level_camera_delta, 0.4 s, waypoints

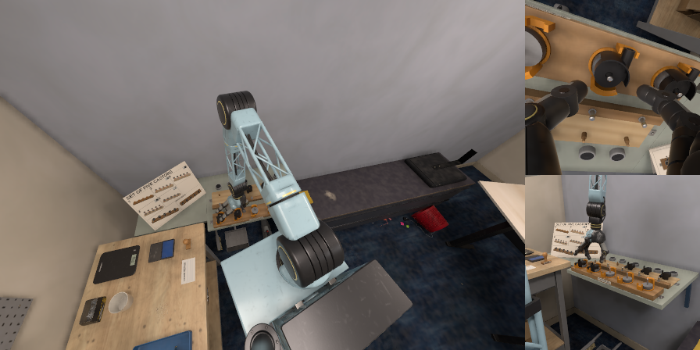R -174 1084 538, -13 99 -1, -87 -12 -47, 61, tips 0 -43 176, 30 122 160, 0 41 177, -30 124 157. Base. Camera 2049, 0 79 61, 100 0 0

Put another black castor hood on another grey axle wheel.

R525482581499501503503t500499500i500502498m500501501r500500500 B500500500
